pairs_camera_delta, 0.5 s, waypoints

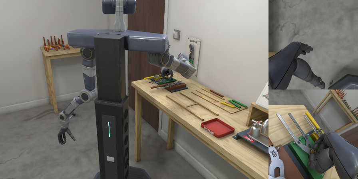R 268 -85 1943, -3 90 43, -81 -27 52, 6, tips 18 32 107, 18 62 108, 6 44 74, -10 40 66, -21 39 60. L -506 398 1832, 42 89 16, 79 -27 -55, 96, tips 15 12 123, 21 -106 124, 4 -106 125, -13 -107 122, -28 -104 102. Base. Camera 1612, 0 -91 -41

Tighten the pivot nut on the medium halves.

R: position x=-2 y=-1 z=+0 rotation rx=+0.0 ry=-18.1 rz=-8.0 grip=-6 thumb thumb_x=+1 thumb_y=+6 thumb_z=-4 index index_x=+1 index_y=-8 index_z=-4 middle middle_x=+0 middle_y=+0 middle_z=-3 ring ring_x=+0 ring_y=+0 ring_z=-3 little little_x=+0 little_y=+0 little_z=-2 | L: position x=+0 y=+0 z=+0 | base forward=+0 left=+0 turn_left=+0.0
